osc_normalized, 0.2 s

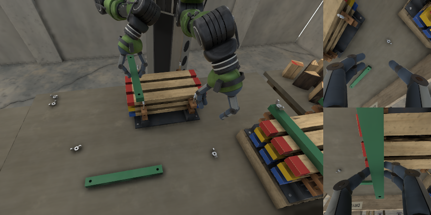R 270 83 222, 14 16 -98, -76 65 0, 25, tips 0 -21 145, 12 21 146, -12 20 147. L 293 432 254, 0 0 -100, 17 98 0, 53, tips 0 35 145, 12 -35 147, -12 -34 146. Base. Camera 659 475 629, -55 -36 -75, -56 82 3

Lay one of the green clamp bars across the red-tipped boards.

[-0.075, 0.008, -0.051, 0.024, -0.031, -0.045, 0.85, 0.000, 0.000, 0.000, 0.000, 0.000, 0.000, 0.000, 0.000, 0.000, 0.000, 0.000, 0.000, 0.000, 0.000, 0.000, 0.16, 0.000, 0.000, 0.000, 0.000, 0.000, 0.000, 0.000, 0.000, 0.000, 0.000, 0.000, 0.000]
